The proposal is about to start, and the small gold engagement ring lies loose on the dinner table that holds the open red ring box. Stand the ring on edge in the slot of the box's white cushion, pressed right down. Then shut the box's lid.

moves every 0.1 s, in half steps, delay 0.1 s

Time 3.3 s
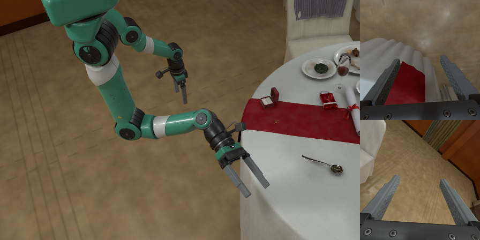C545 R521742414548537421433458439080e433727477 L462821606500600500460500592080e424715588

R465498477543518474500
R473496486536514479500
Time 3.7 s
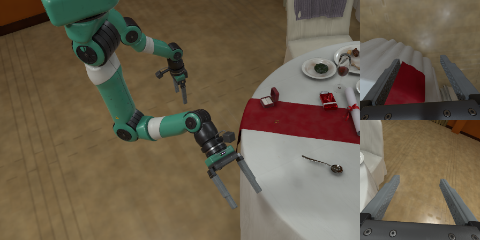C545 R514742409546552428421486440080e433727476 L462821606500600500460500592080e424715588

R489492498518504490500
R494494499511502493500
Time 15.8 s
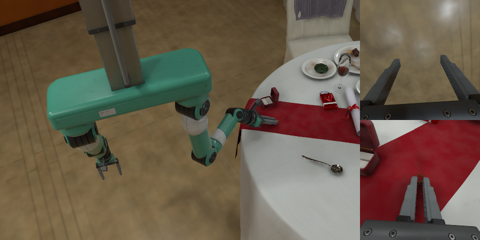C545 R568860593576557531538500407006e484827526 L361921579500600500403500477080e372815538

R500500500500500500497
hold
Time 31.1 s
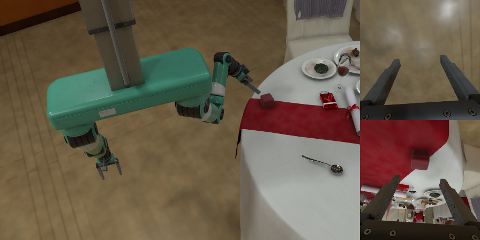C545 R549830622557581514475500597080e496810566 L361921579500600500403500477080e372815538

hold
hold
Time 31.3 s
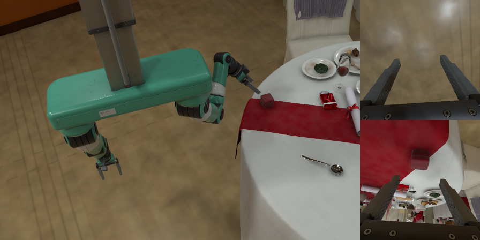C545 R549830622557581514475500597080e496810566 L361921579500600500403500477080e372815538

done
